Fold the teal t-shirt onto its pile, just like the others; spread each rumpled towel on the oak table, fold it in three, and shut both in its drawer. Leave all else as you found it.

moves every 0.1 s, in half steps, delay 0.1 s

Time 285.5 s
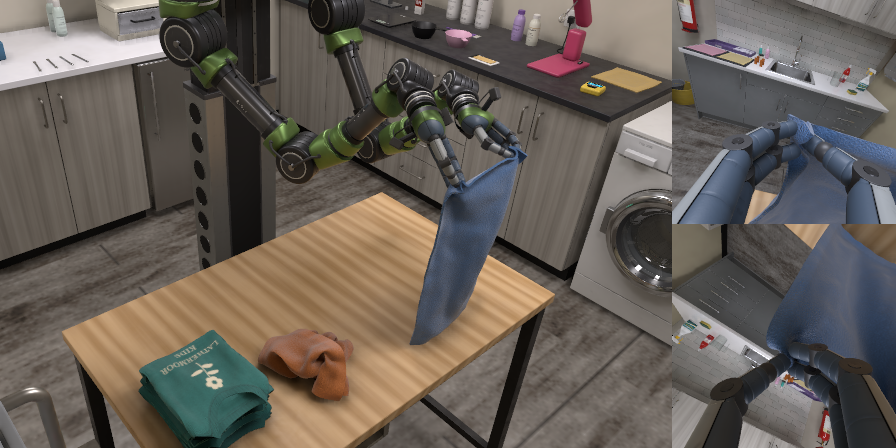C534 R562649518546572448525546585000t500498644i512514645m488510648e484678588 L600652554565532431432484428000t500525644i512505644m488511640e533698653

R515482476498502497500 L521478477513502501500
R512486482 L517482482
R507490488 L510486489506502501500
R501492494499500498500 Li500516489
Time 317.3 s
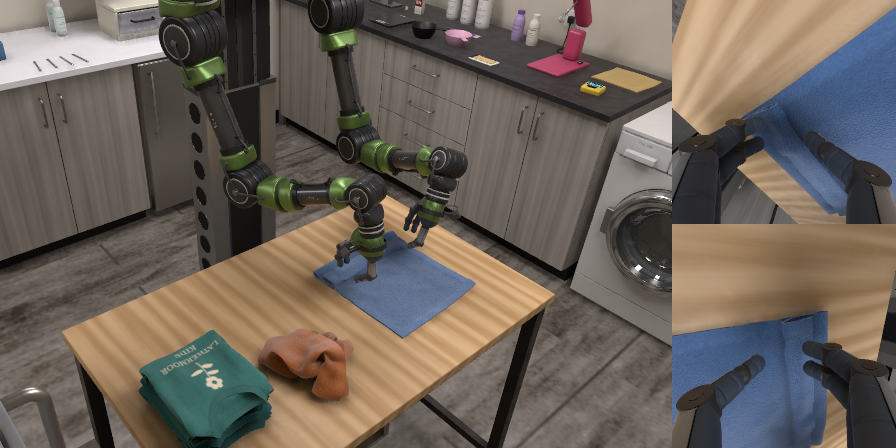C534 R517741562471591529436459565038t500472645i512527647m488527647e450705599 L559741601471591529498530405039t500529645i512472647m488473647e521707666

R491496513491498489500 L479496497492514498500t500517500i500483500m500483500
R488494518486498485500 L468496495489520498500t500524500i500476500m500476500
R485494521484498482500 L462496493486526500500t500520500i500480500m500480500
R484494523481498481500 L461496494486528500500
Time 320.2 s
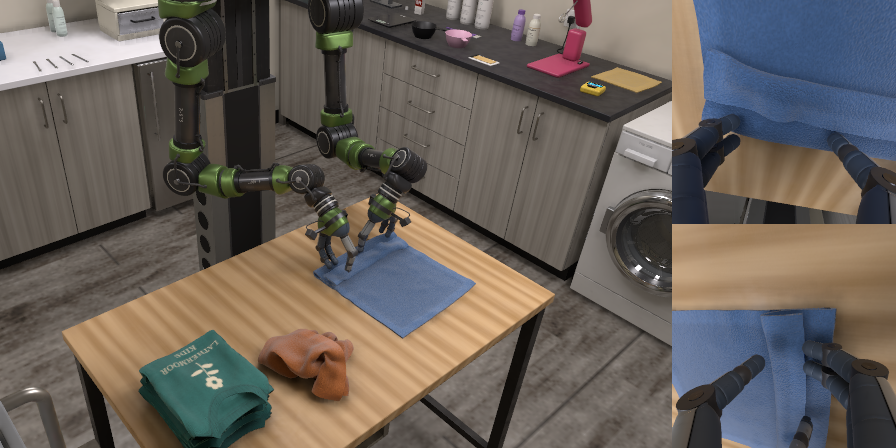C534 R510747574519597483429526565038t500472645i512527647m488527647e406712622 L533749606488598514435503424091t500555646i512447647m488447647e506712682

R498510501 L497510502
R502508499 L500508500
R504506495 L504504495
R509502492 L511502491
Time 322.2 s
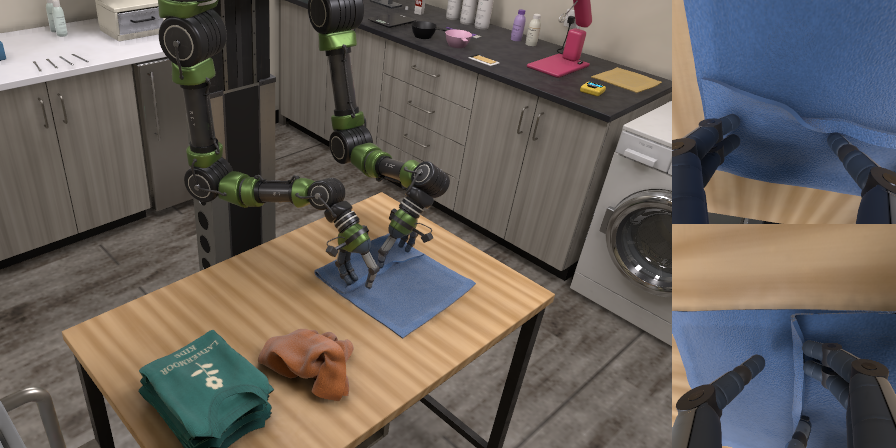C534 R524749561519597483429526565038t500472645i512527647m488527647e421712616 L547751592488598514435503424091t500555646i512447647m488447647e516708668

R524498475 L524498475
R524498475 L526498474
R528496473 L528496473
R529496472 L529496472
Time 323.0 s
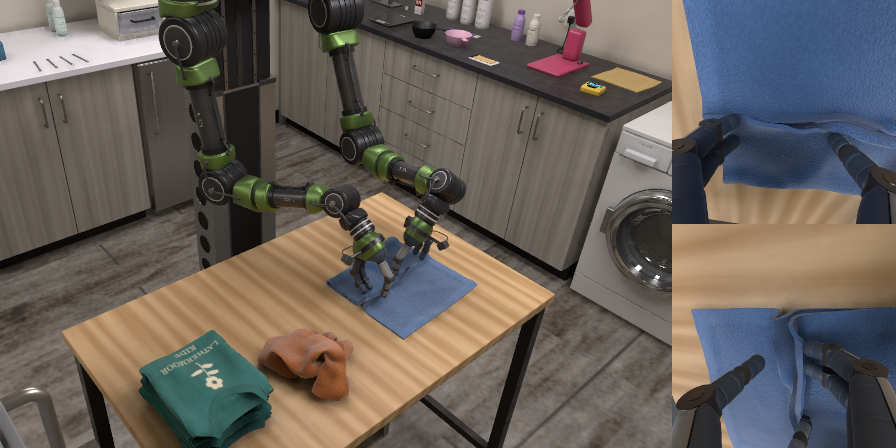C534 R533748552519597483429526565038t500472645i512527647m488527647e432711611 L556750583488598514435503424091t500555646i512447647m488447647e523704659

R528466473 L526466474
R524462475 L524460475
R516468485 L517468482
hold
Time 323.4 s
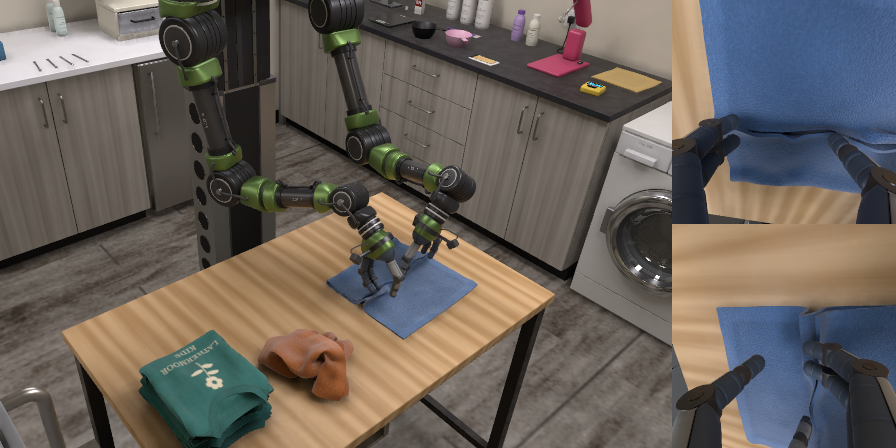C534 R537743547519597483429526565038t500472645i512527647m488527647e438710608 L561745579488598514435503424091t500555646i512447647m488447647e527700654

hold
R500496500
hold
hold
R489498505 L493498514496498500500t500496500i500504500m500504500
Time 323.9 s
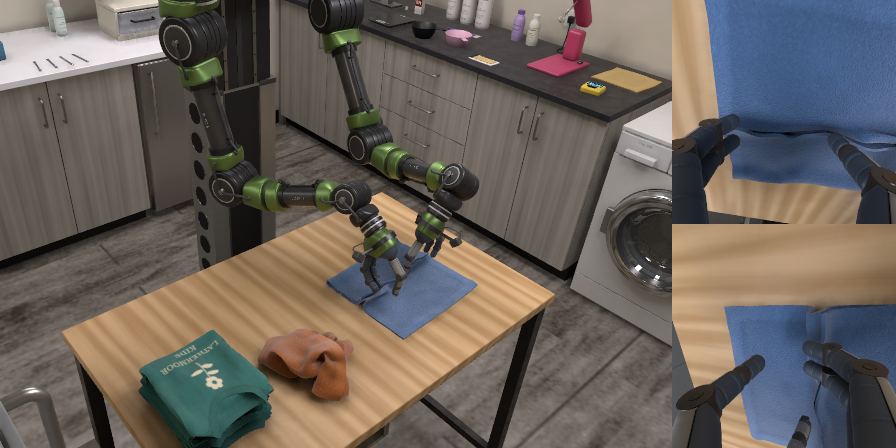C534 R538742547519597483429526565038t500472645i512527647m488527647e439709607 L562743578488598514435503424091t500555646i512447647m488447647e529699652

R477498512 L487498528491496501500t500488500i500511500m500512500
R466500517 L481498541488496500500i500511500
R462498522 L475496547487496501500t500489500i500511500m500512500
R460500523 L475496550485496503500t500488500i500512500m500512500
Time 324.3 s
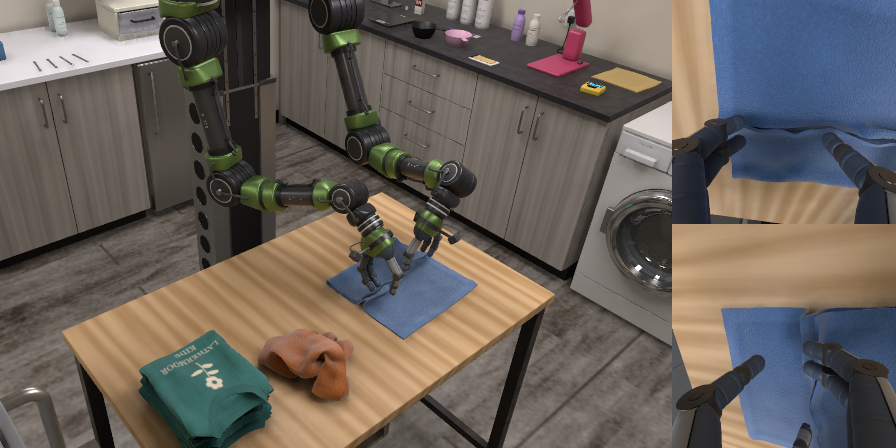C534 R536742548519597483429526565038t500472645i512527647m488527647e437710608 L560743581487599511436500423074t500546646i512455647m488455647e526702657

R460500523 L477498548485494503500t500488500i500512500m500512500
R462502522 L475500547485494503500t500488500i500512500m500512500
R462502522 L475500547484494501500t500495499i500504499m500504499
R462502522 L475500547484494501500t500485496i500512497m500512497
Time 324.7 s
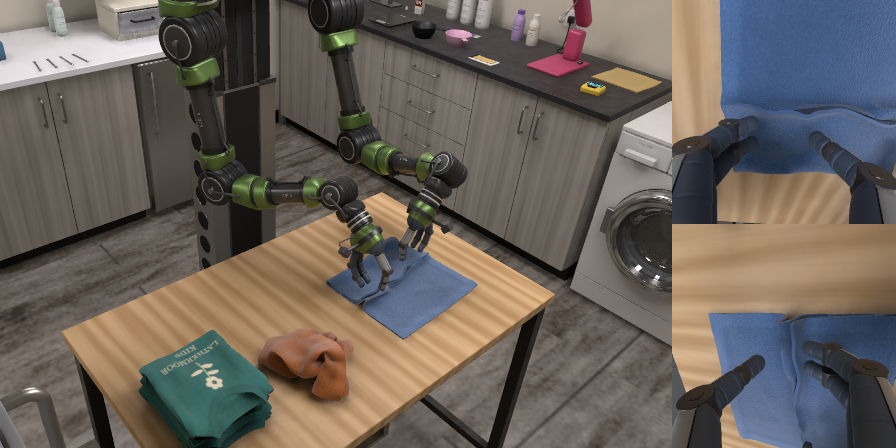C534 R530742551519597482429526565038t500472645i512527647m488527647e431711611 L556743588486599502438493421048t500533646i512467647m488468647e521707666

R465502523501502502500 L474502545486494500500t500496499i500503499m500503499
R465506523501504502500 L473504543487494499500t500487497i500510498m500510498
R466510522 L471510540489494498500t500504502i500498502m500498502
R465516523501504502500 L469514537491492497500t500505502
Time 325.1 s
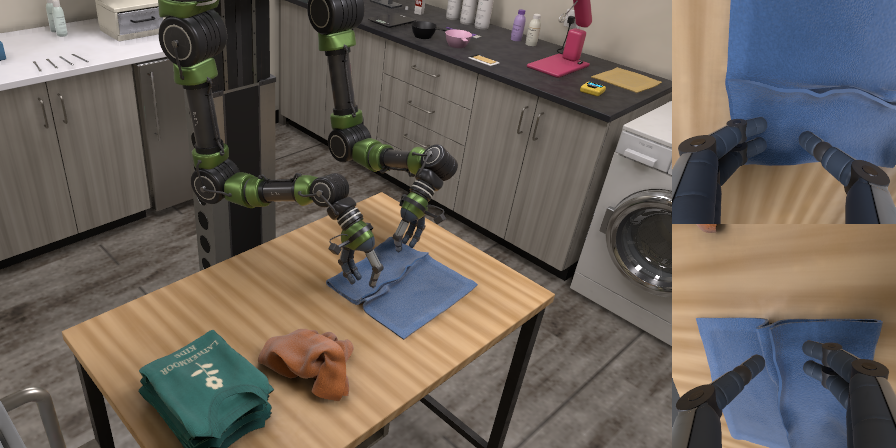C534 R524743555519597483429526566038t500472645i512527647m488527647e426712614 L553744595486599493441486420031t500524644i512475645m488475645e514710675

R466520522501506502500 L465518534492492498500
R469522522 L466520532492492498500i500498500
R473522520501506502500 L466520529492494498500t500501500m500499500
R478520517 L472518523493494497500
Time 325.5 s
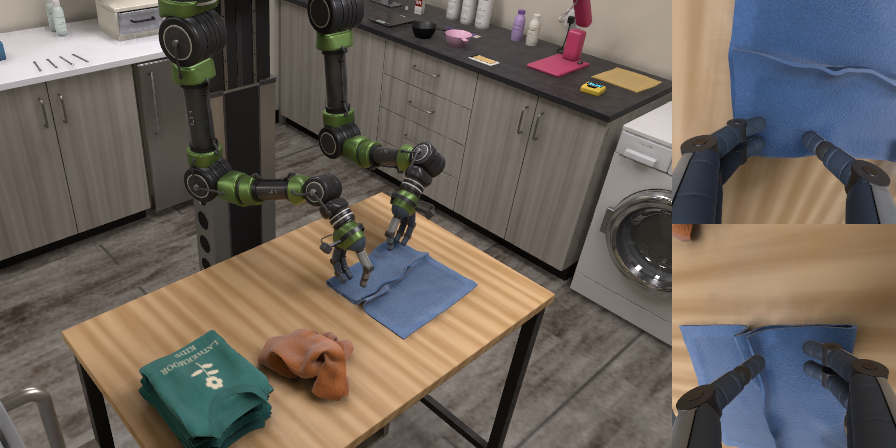C534 R519746558517597483431525568038t500472645i512527647m488527647e421712617 L548746601488599488444483419038t500528646i512473647m488473647e507712684

R483514514 L478514517
R489510509 L485510510
hold
hold
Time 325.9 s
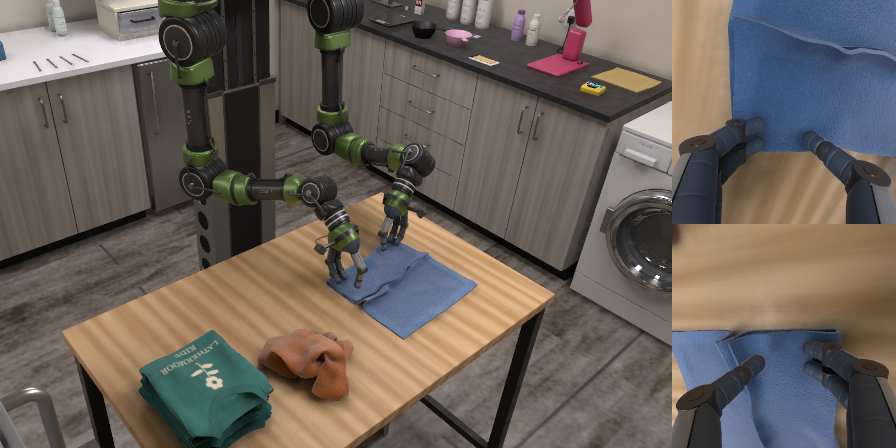C534 R516748560517597483432524569038t500472645i512527647m488527647e417712618 L544749603489598485446481418038t500528645i512473646m488473647e502712689

hold
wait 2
R498504501 L498504501
R500510500 L498510501
R499512498 L498514501
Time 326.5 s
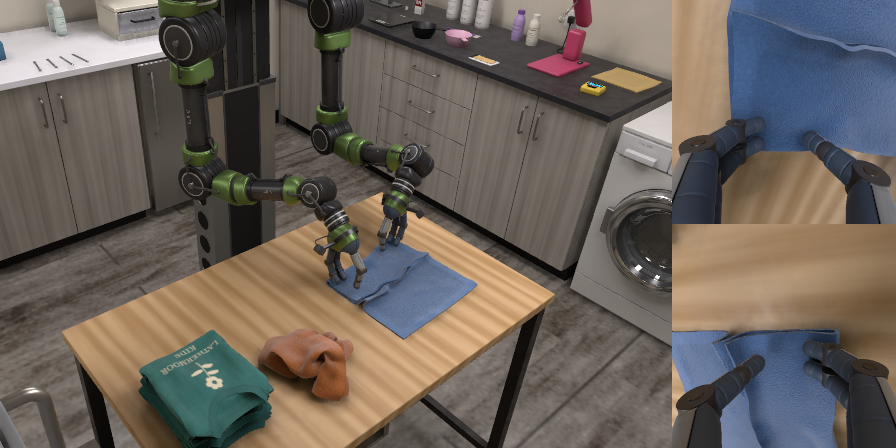C534 R516749560517597483432524569038t500472645i512527647m488527647e417712618 L544749604489598485446481418038t500528645i512473646m488473647e502712689

R499512498 L498512501
R500508500 L498510501
R498508501 L498508501
Lm500498500
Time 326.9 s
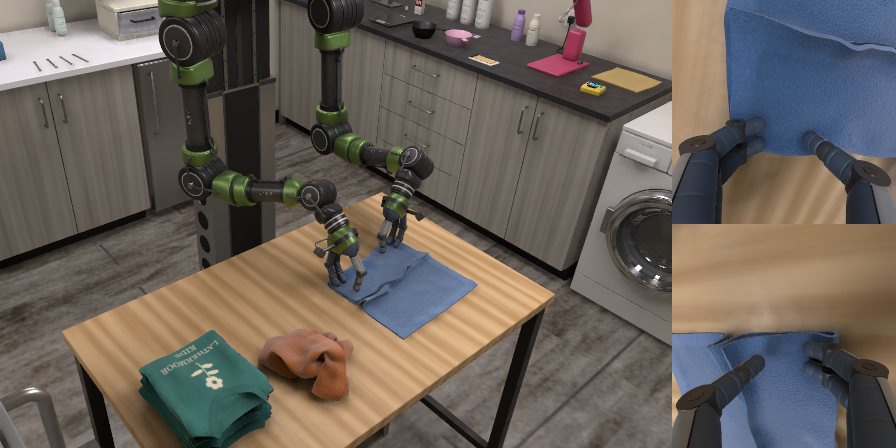C534 R516751560517597483432524569038t500472645i512527647m488527647e417712618 L544751603489598485446481418037t500528645i512473646m488474646e502712689

L498502501
Li500500501
R498502501 L497500502498502501500m500497501
R497502502 L495502503
R494502506 L496502505m500496501
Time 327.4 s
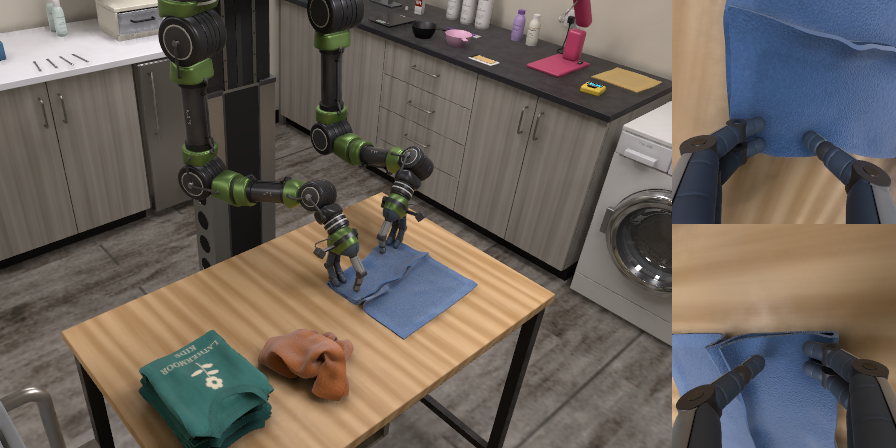C534 R516751560517597483432524569038t500472645i512527646m488527646e417712618 L544751604489598485446481418037t500528645i512473647m488474646e502712689

R493502507 L495502508500502500500i500499500
R489504509 L494502509500504500500
R487504513m500502501 L491502513m500496501
R485504514i500503501m500503501 L491502515
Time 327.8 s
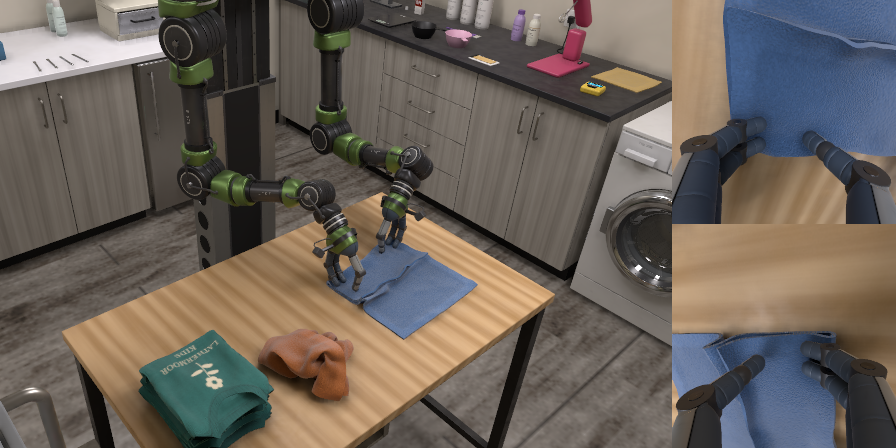C534 R515751561517597483432524569036t500472645i512525646m488525646e416712619 L543751604489598485445481419037t500528645i512474646m488474646e501712690

R482506516 L490504518498502501500i500498501m500496501
R480506517i500504501m500504501 L490504518
R480508520i500505501m500505501 L489504519500504500500m500495501
R478508521 L490504521
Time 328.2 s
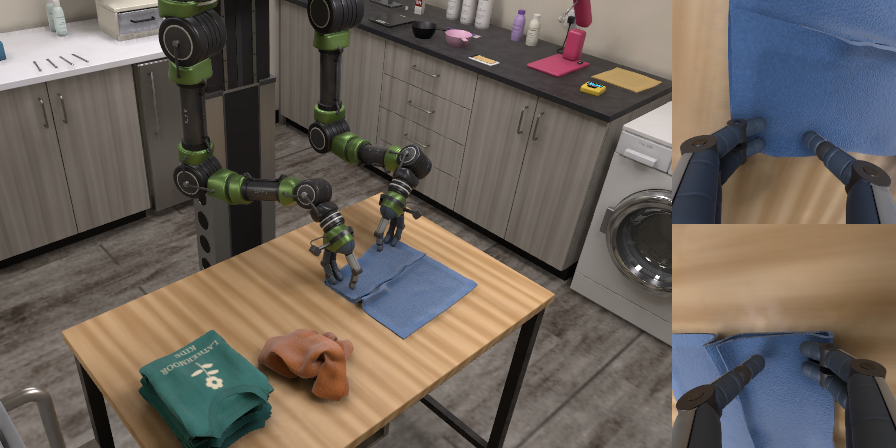C534 R513751563517597483432524569036t500472645i512524646m488525646e414712620 L542751606489598484444481420037t500528645i512474646m488474646e500712691

R476508522i500506501m500506501 L488504522500504500500i500497501
R473508525i500507502 L487504525
R472510527i500508502m500507502 L486504526
R471510528i500509502m500508502 L485504529500502500500
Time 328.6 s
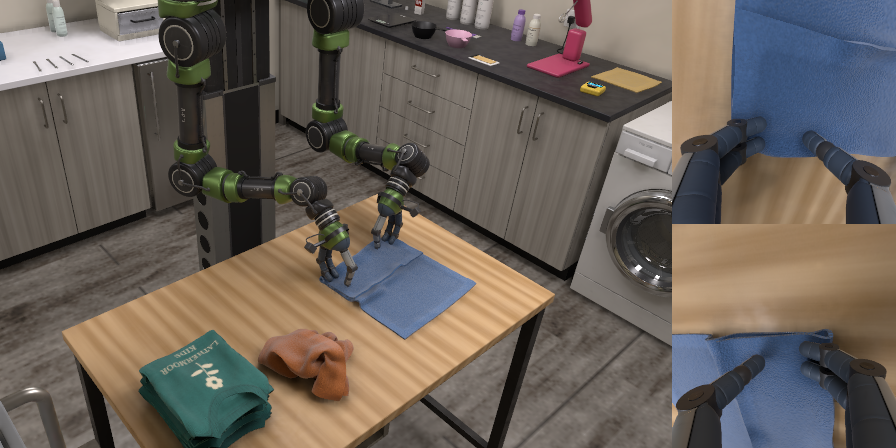C534 R510752566517597483432524569035t500472645i512524646m488524646e410712621 L541751609489598484442481421037t500528645i512474647m488473646e498712693

R469512530m500509502 L485506529500504500500
R466512532i500510502 L483506530
R464512533m500510502 L485506531i500496501m500495502
R462514534i500511503 L483504532501502502500
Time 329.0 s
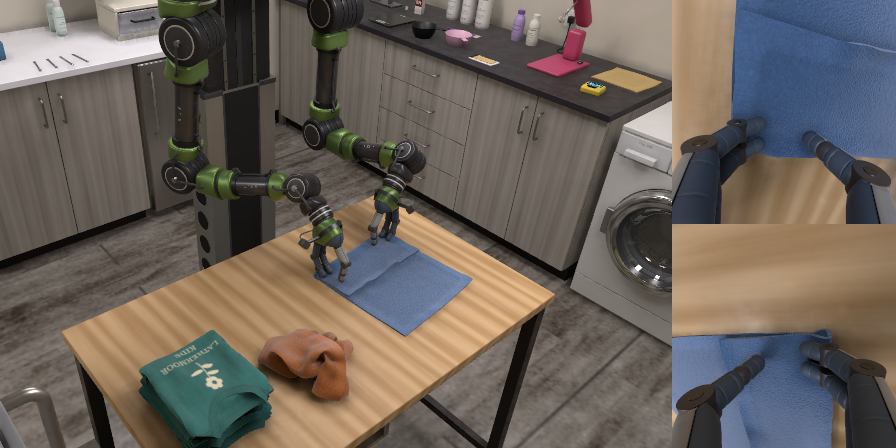C534 R506752570517597483432525569035t500472645i512524646m488524646e405711623 L539752613489598484440481422037t500528645i512474647m488473646e495712696

R461514535i500512503m500511502 L482506535
R462516537i500513503m500512503 L481506534499504503500
R468514528m500513503 L486506526m500493501
Ri500515503m500514503
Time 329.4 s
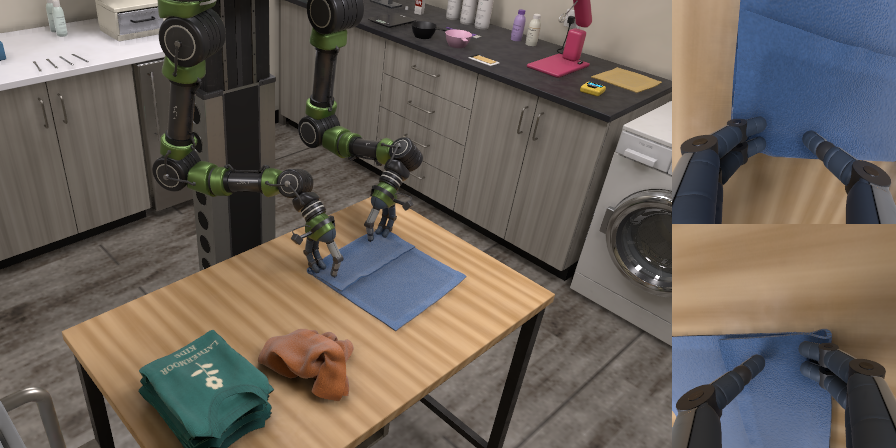C534 R501752575517597483432525569035t500472645i512523646m488524646e399710624 L536752618489598484439481423037t500528645i512474647m488474647e492712699

L495506510501500502500
Ri500516503m500515503 Li500495501m500492502
Ri500517503
Rm500516503
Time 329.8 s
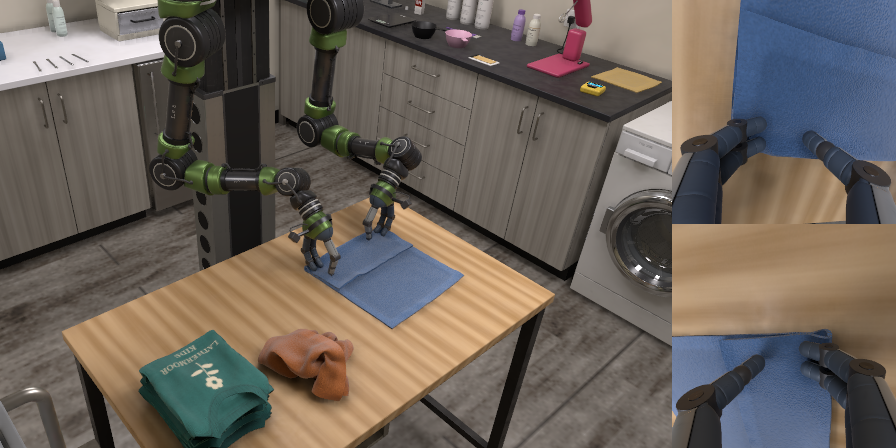C534 R500752576517597483432524569035t500472645i512524646m488524646e397710625 L536752619488598484439480423037t500528645i512474647m488474646e491712700

Rt500503500i500508502m500507502 L498504504i500498500m500496501
R493506504501502502500t500504499i500500501m500500501 L498498504t500496499i500503500m500502500
R493498504501506502500t500502501i500501501m500501501 L499488503t500498500i500501500m500501500
R497484502503508501500t500504499i500498500m500497500 L500478500t500494499i500504500m500504500
R502474499502512499500t500500501i500504501m500503501 L502470499t500501500i500499500m500499500
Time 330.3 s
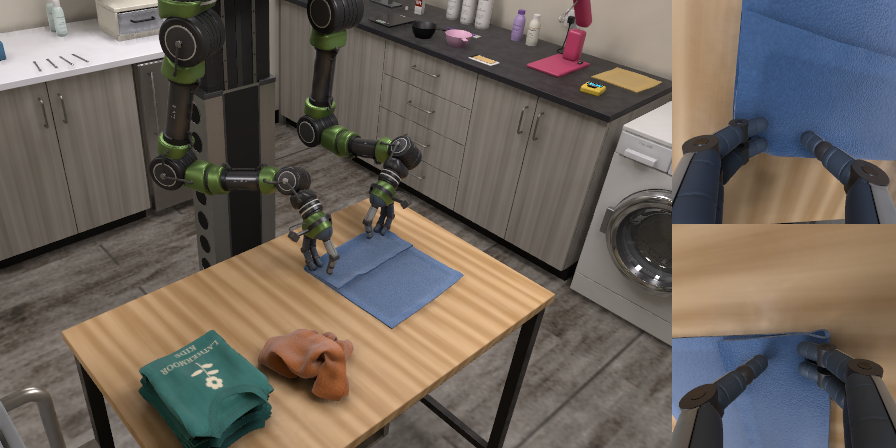C534 R499751577516597483433523570030t500474645i512522646m488522646e397710625 L536751619488598485439481423033t500526645i512476646m488476646e491712700

R506470498503514498500i500504501m500504501 L504468495t500501500i500499500
R509472496503518498500m500503501 L506470494i500499500
R515478493506526498500t500499500i500501500m500501500 L511476488501502497500
R522484486508534497500 L520480483504502495500
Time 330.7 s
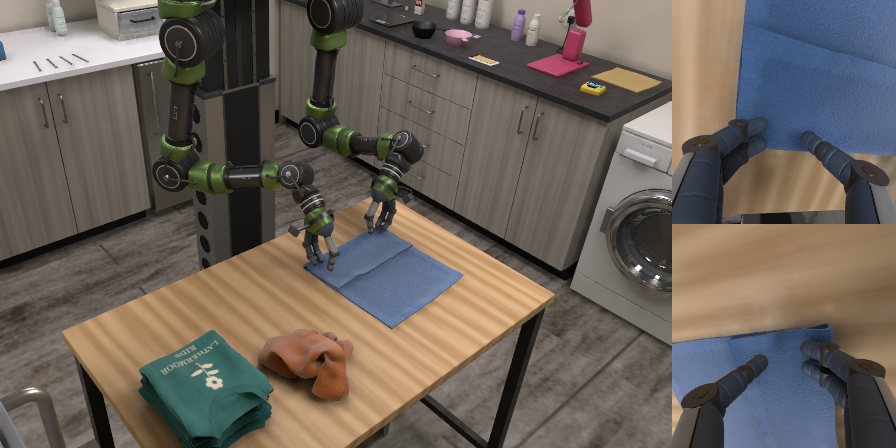C534 R500747576516597484439522576033t500475646i512525647m488525647e399710624 L536746618488598484439480423033t500526645i512475646m488475646e492712699

R533488477509542496500 L530484473506504494500
R539492468509544496500 L541486464506504494500
R546492461509546496500 L553488456504504495500
R551492453509546496500 L561488451504504495500
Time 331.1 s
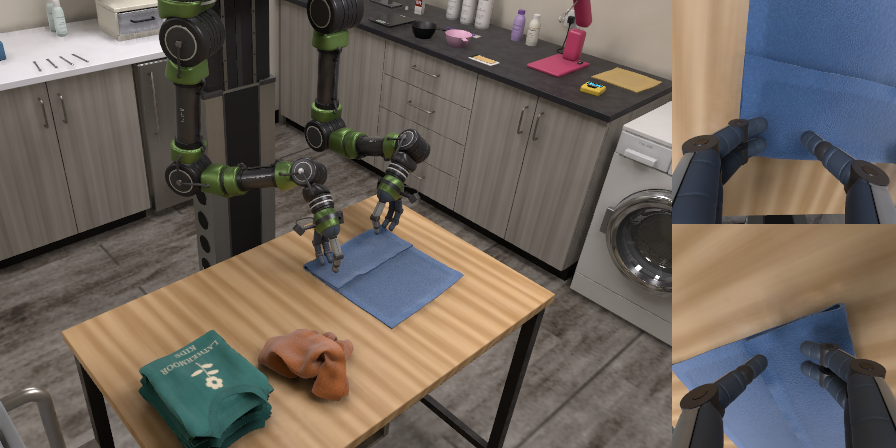C534 R505746573514598486457519588033t500474645i512525646m488524647e408712621 L541744614491599487437484424034t500526645i512475646m488475646e497712694

R556492447509546496500 L567488445504502495500
R559492443509546496500 L570490443505504492500
R560492442509546496500 L570490443505504492500
R560494442509546496500 L570492443505504492500
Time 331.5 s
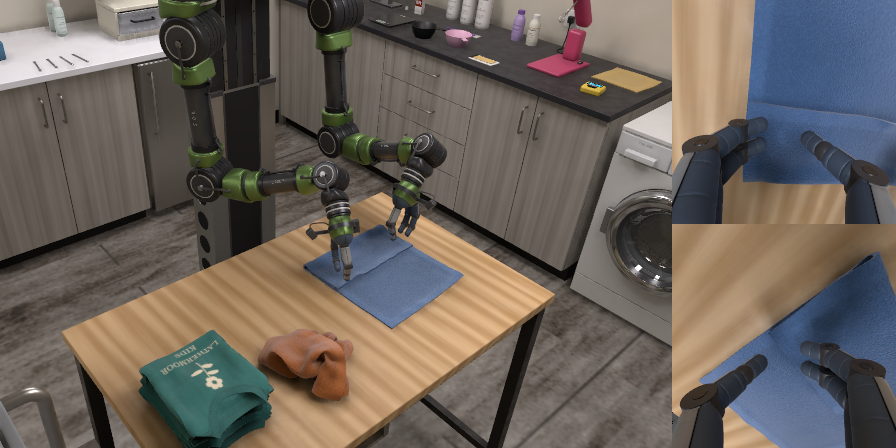C534 R514745564513598488481514597033t500474645i512525646m488524647e423712616 L552742605493599490435488425034t500526645i512475646m488475646e507712684

R559494443509546496500 L567494442505502492500
R555494445509546496500 L562496445504502495500
R551494450508544497500 L558496450504502495500
R546496454509540499500 L552498455504504495500
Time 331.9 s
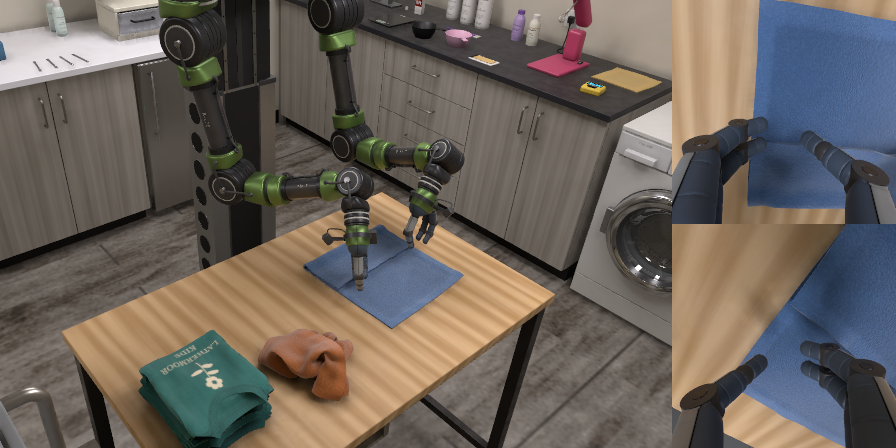C534 R524744555512599490506509599033t500474645i512525646m488524647e438710610 L563742596496600493434492425034t500526645i512475646m488475646e517709674

R545500459508538502500 L547502458504504495500
R543506460508534502500 L543508460504502495500
R542510461509534503500 L542512461505502497500
R540514462509534503500 L540516462505502497500
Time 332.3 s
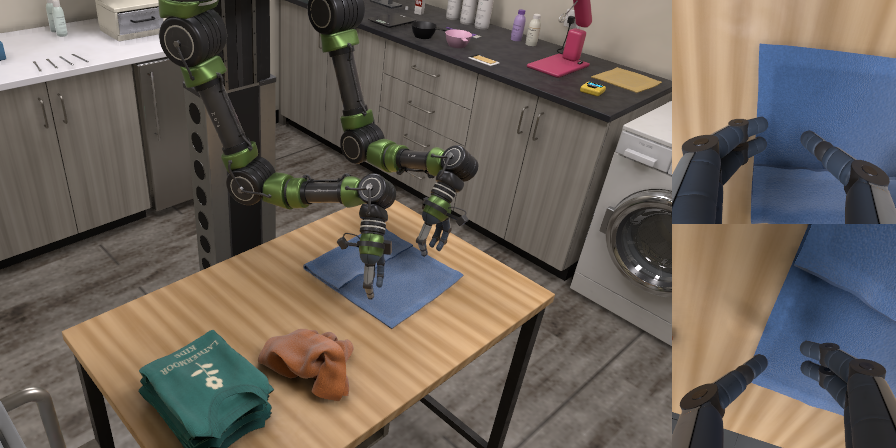C534 R531745548509599493527504596033t500474645i512525646m488524647e451705604 L571743590498600495432495426034t500526645i512475646m488475646e524706666

R540518462509534503500 L538520463505502497500
R539522465509532503500 L537524464507502496500
R536522467508530505500 L533524467
R533522469507530503500 L530524469505502497500
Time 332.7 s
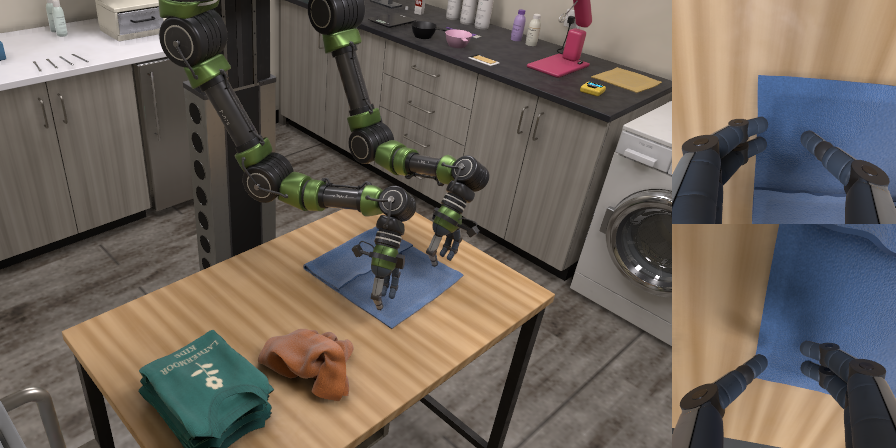C534 R538748543506600497544500590033t500474645i512525646m488524647e462698597 L578746584500600499432499427034t500526645i512475646m488475646e530702660

R529520472507526503500 L528524473
R524520478507524503500 L521522477503502498500
R518516484506518501500 L517518482502502496500
R513510487503514501500 L512514485
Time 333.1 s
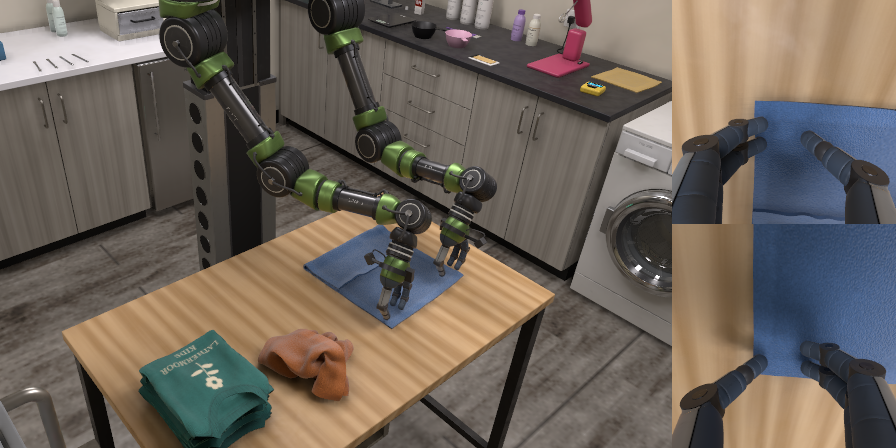C534 R543752538504600500556498583033t500474645i512525646m488524647e472690592 L582750579501600501431501428034t500526645i512475646m488475646e534698655

R506504491503510501500
hold
R497500499500502500500 L500500500500500500500
R498500501
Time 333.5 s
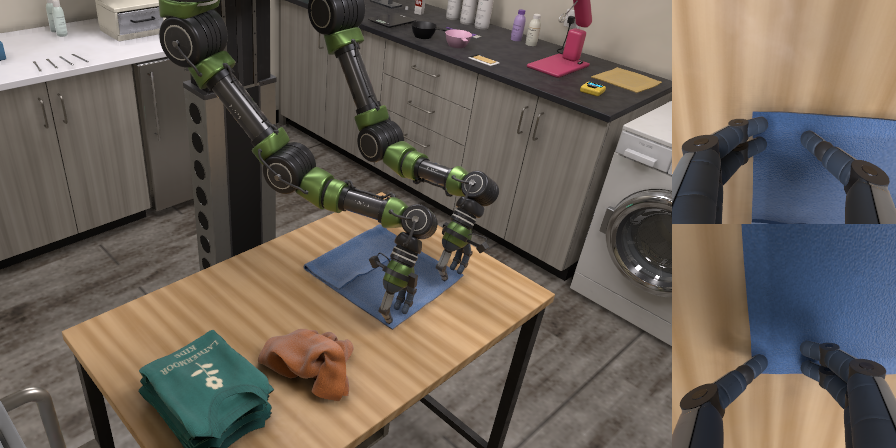C534 R544753537503600501561497579033t500474645i512525646m488524647e476686589 L584752578502600502431503428034t500526645i512475646m488475646e536697653

hold
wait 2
R499498498 L499502498
R502500496 L501506497
R505502492 L502510496
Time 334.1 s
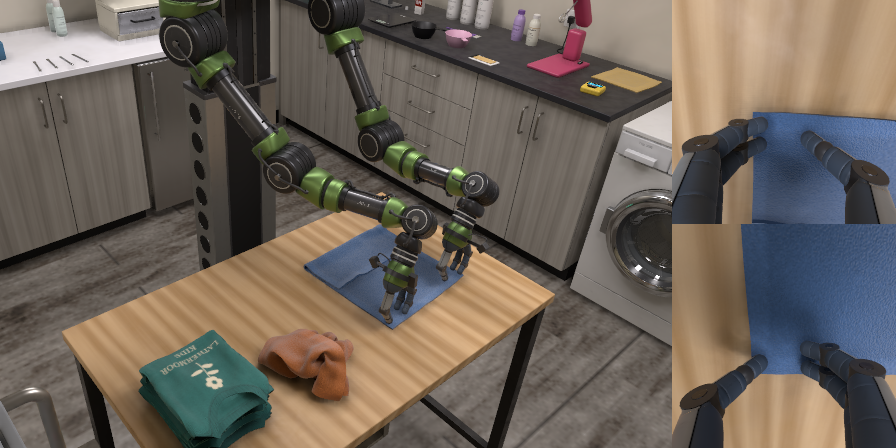C534 R544753537503600501561497579033t500474645i512525646m488524647e476686589 L584752578501600502431502428034t500526645i512475646m488475646e536696653

R505506492 L501514497
R502508496 L500514500
L500514500t500498500i500501500m500501500
Lt500495499i500504499m500504499
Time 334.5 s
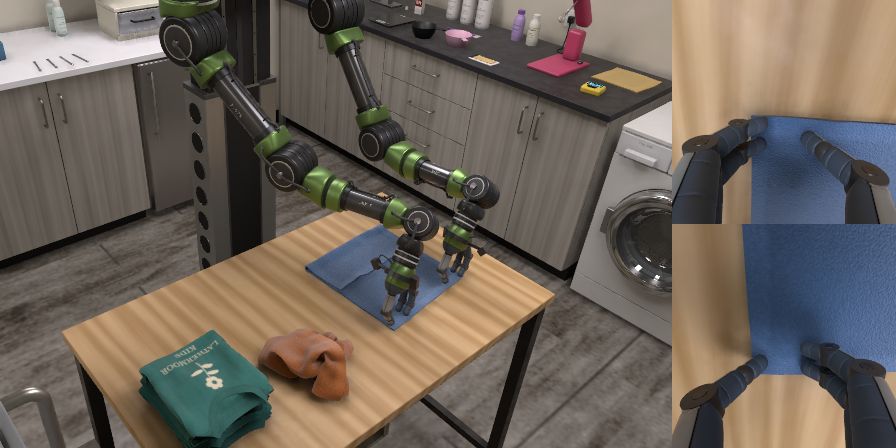C534 R545753536503600501561497579033t500475645i512525646m488524646e478684588 L584753577501600502430502428033t500526645i512475646m488475646e536696652

L500510500t500492498i500507499m500507499
Rm500501500 L499508503t500492498
Ri500500501 L499506503
Rt500499501 Lt500497500i500502500
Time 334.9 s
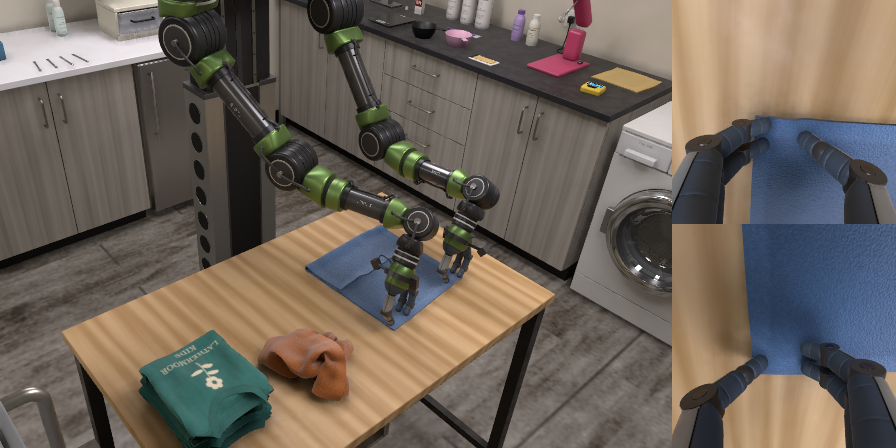C534 R545753536503600501561497579033t500475645i512525646m488525646e478684588 L584754577501600501430502428025t500522644i512480646m488479645e537695652

Lm500501500
Lt500500501i500499501m500500501
Lm500499501
Lt500501501
Rt500498501m500499501
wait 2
R498506501t500505500i500494500m500494500 L497506502t500494499i500504499m500504499
R499506503t500506500 L496506500t500483494i500512496m500512496
R502506503m500494500 L494506499t500473487i500520492m500521492
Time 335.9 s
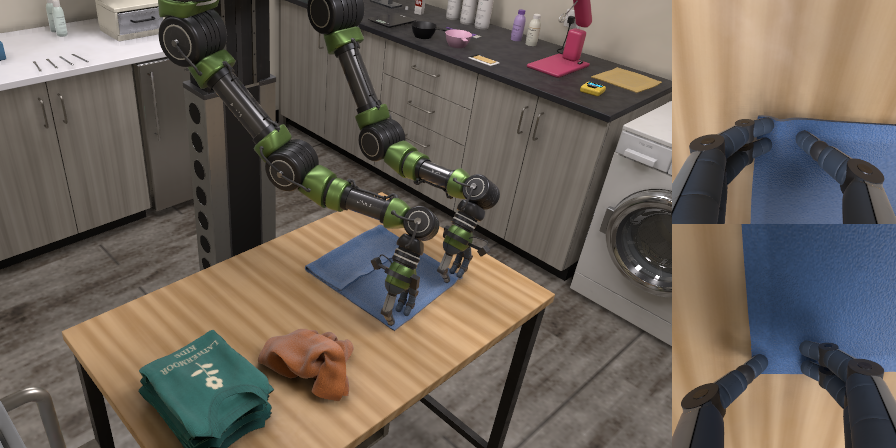C534 R545753536503600501561497579032t500475646i512524647m488524647e478684588 L584754577502600501430502428022t500521644i512481646m488481646e537696652

R502506506t500506499i500493499m500493499 L493506497t500472485i500521491m500521491
R503504508t500506499i500493499m500493499 L492504495t500481490i500516494m500516494
R501504509m500493500 L492502495
R500504507t500504500i500494500m500494500 L492504495i500514494m500514494
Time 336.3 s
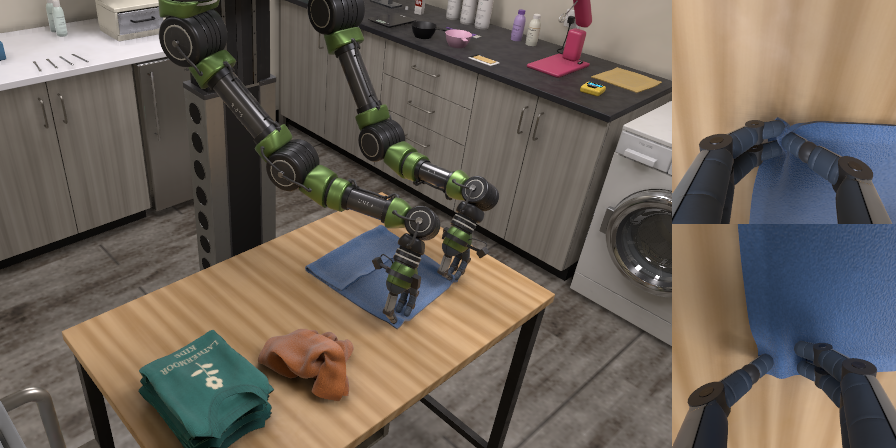C534 R546753536503600501561497580020t500481645i512518647m488520647e478684588 L584755576501600502431502428000t500506639i512492642m488492642e536696652

R500504507t500504501i500495500m500494500 L490504495t500482491i500515494m500515494
R500504507i500495500m500494499 L490504495t500482490i500516493m500516493
R502504506t500505500i500495500m500494499 L490506495
R502506506t500506500i500495500m500494500 L490506495t500482490m500517493
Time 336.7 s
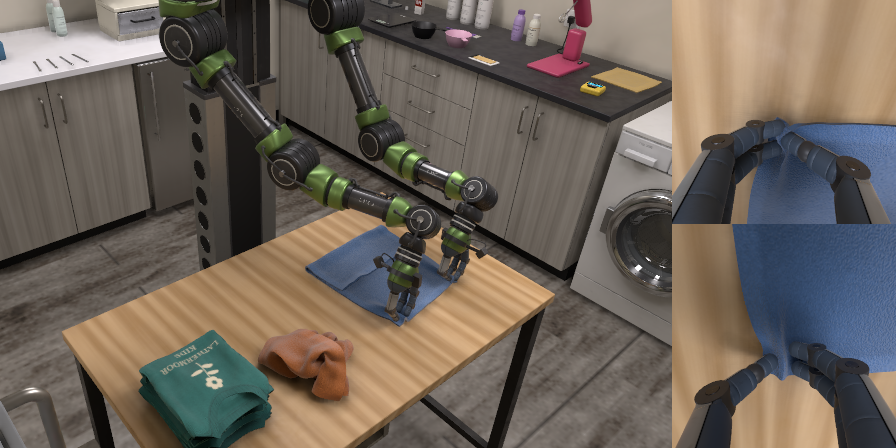C534 R547753537503600501561497580010t500486646i512513647m488514647e479683588 L583754576502600502431503428000t500506640i512492643m488492643e536696651

R503506508t500506500i500495500m500495500 L491506494
Rt500503500i500494500m500495500 L491506494i500517492
R500506507t500501499i500494499m500494499 L492506495t500481489m500517492
R499506506i500493499m500493499
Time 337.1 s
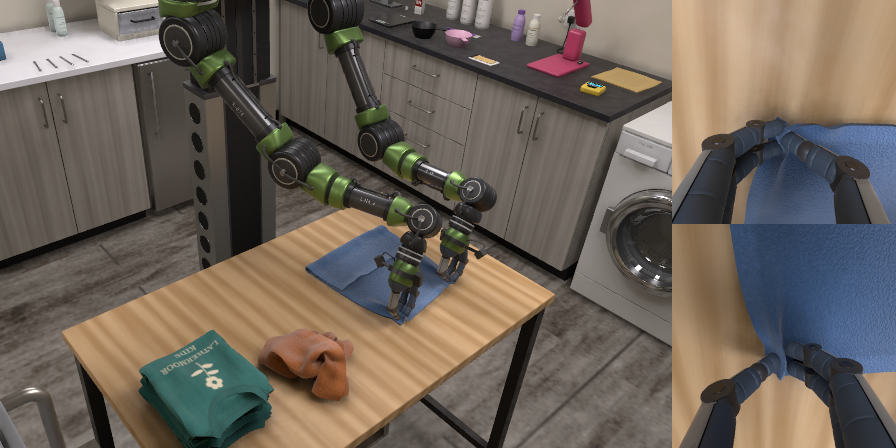C534 R547753538503600501561498579005t500488647i512510647m488510647e479683589 L582754575502600502431503428000t500506640i512492643m488493643e536695651

Ri500493499m500493499
Ri500493499m500493499
Rt500503499i500498499m500493499 L496504500
Rt500510497i500493497m500493497
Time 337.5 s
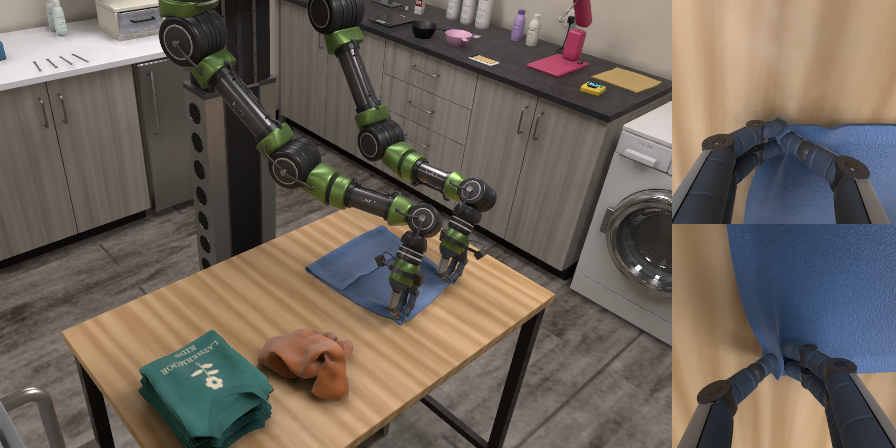C534 R548753539503600501561497580004t500485647i512506648m488507648e479683589 L582754575502600502431503428000t500506640i512493643m488493643e536695651

Rt500516493i500488494m500490494
Rt500521490i500484492m500486492
hold
hold
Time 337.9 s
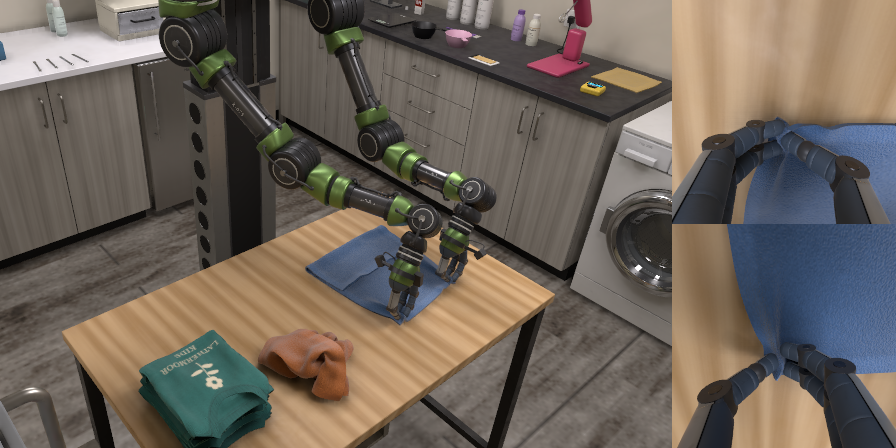C534 R548753538503600501561498579001t500487646i512504646m488505647e479683589 L582754575502600502431503428000t500506640i512493643m488493643e536696651

R494494506499500498500 L492494503497500499500
R490482511496500498500 L488482508495500496500
R482466516491500494500 L481462515491500494500
R476448522487500491500 L476444522486500490500
R468436528486500490500 L471430528484500489500m500517492
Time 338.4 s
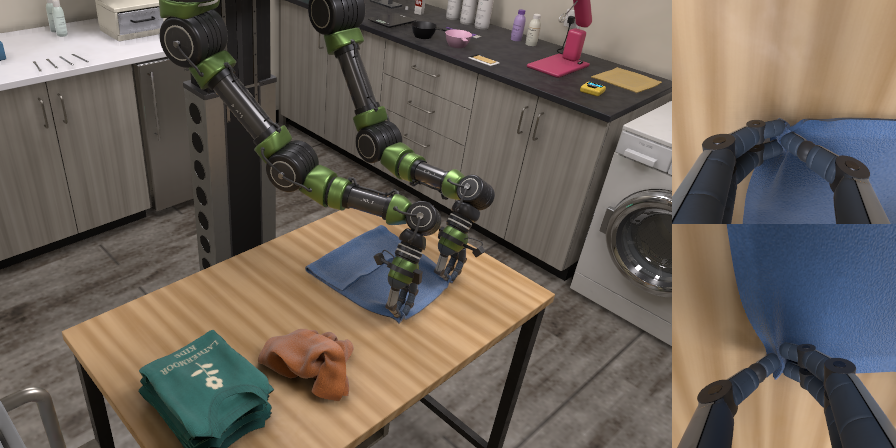C534 R547751539504600499561498579000t500487646i512504646m488505647e477686591 L581752575503600500431502428000t500506640i512493643m488493643e534698653

R466430532485500488500 L467426533481500486500
R462430537484500486500 L463426536480500484500
R458434539482500483500 L460430538481500481500i500517492
R453436542481500481500 L456434543481502481500
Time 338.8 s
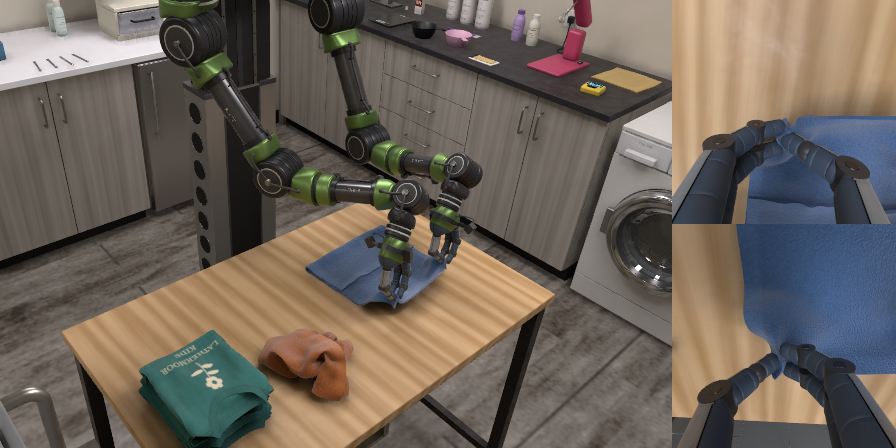C534 R543741544511599491561501580000t500487646i512504646m488505647e468695597 L576741580510599490431500428000t500506641i512493644m488493644e527704661

R451440546480500480500 L453440545481502481500
R449444547481500481500 L450446549481500481500t500480488i500518491
R449450547481500481500 L450452549483500480500
R449458547482498483500 L450458549483500480500
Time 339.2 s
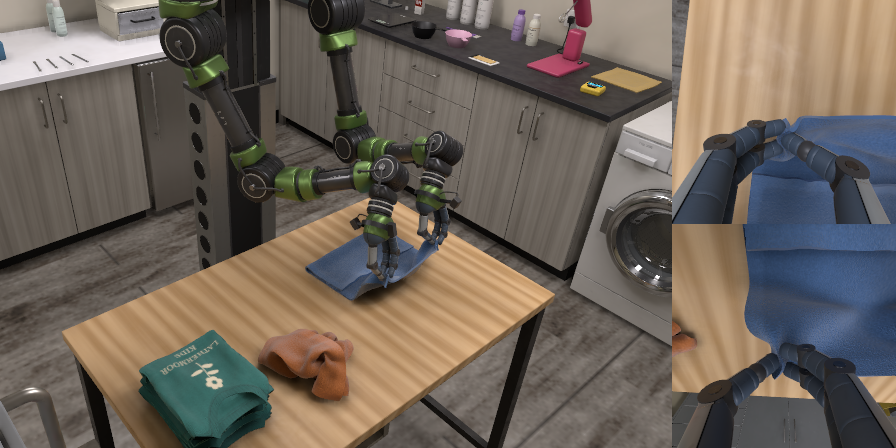C534 R536731550521596480561503579000t500487646i512504646m488505647e457703604 L570732586520596479430500428000t500506641i512493644m488493644e518709671

R449468547482498483500 L449466547484500482500
R450478549482500483500 L449478547484500482500m500517491
R448488548482500483500 L448488548484500482500
R449500550482500483500i500487494 L449500550482500483500
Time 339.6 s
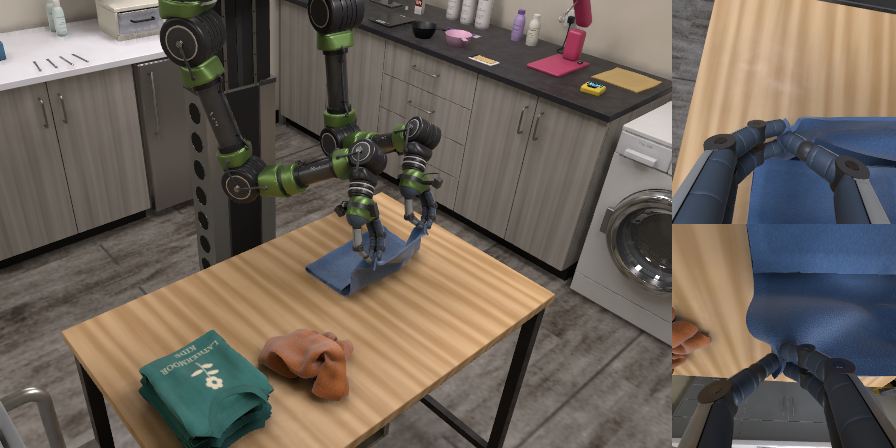C534 R528726557530591471561505579000t500487646i512504646m488505647e445708610 L562726593530591471430500428000t500506641i512493644m488493644e508712682

R449508550484500482500 L449508550482500483500
R449518550484500482500 L449518550482500483500
R449528550485500484500 L449528550484500482500
R449536547483500485500 L450536549484500482500
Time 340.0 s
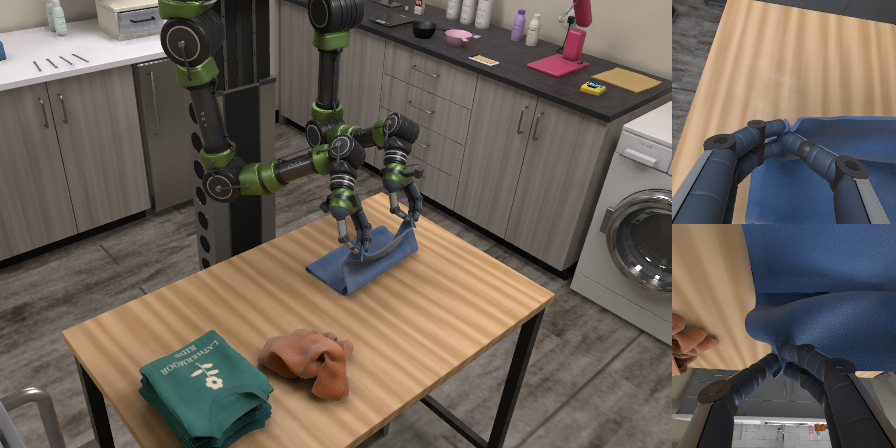C534 R521726565539584463561507579000t500487646i512504646m488505647e431711615 L555726601538584462430500428000t500506641i512493644m488493644e496712697

R451542546483498485500 L451542546484500482500
R453546542485498484500 L453546545485500484500
R455550541486498485500 L456550543486500485500
R458550539487500487500 L459550540487500487500
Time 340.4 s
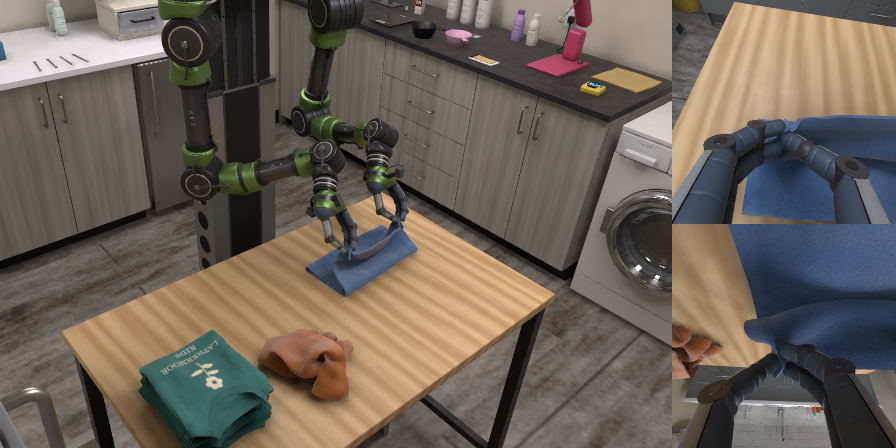C534 R513732572546577455562509578000t500487646i512504646m488505647e415712618 L547732608546577455430500428000t500506641i512493644m488493644e484708713

R462550537488500489500 L463550538487500487500
R468546532490500488500 L468546535490500488500
R472542527491498489500 L472542530491500489500
R478534521493500493500 L477534524493500493500
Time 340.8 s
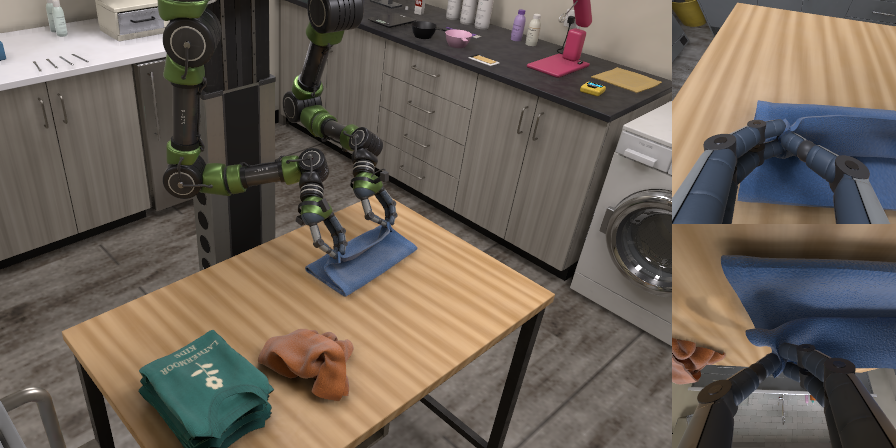C534 R507740578551570450562510578000t500487646i512504646m488505647e404711618 L542740614551570450430500428000t500506640i512493644m488493644e477703725

R482526516494500494500 L483526518494500494500
R489516509
hold
hold
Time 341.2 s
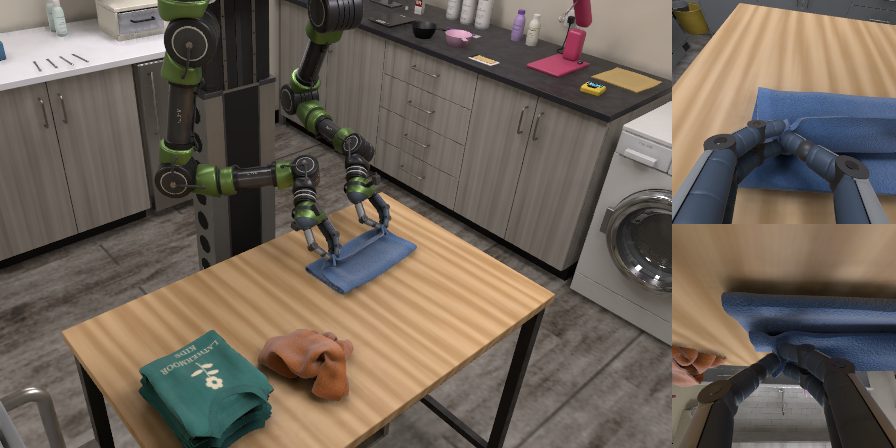C534 R504744581554566448563510577000t500487646i512504646m488505647e400711617 L539745617554566448430500428000t500506640i512493644m488493644e475700731

L498502501
hold
hold
hold
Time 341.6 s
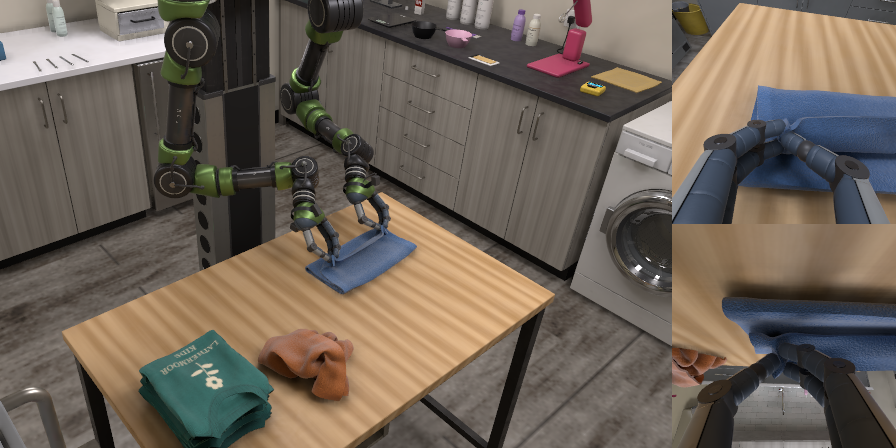C534 R504745581554566448563510577000t500487646i512504646m488505647e399711616 L538745617554566447430500428000t500506640i512493644m488493644e475700731

hold
hold
R500500500 L499500498
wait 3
R497502502498500497500m500486493 L497502502498500497500t500481489i500517491m500517492
R495506503494500494500t500511495i500496497m500495496 L496506505494500494500t500489495i500509496m500509496
R492510505492500491500t500496498i500512500m500510499 L494508509492500491500t500508502i500493501m500493501
R490510507492500491500t500486500i500522501m500521500 L495508510492500491500t500521505i500481503m500481503
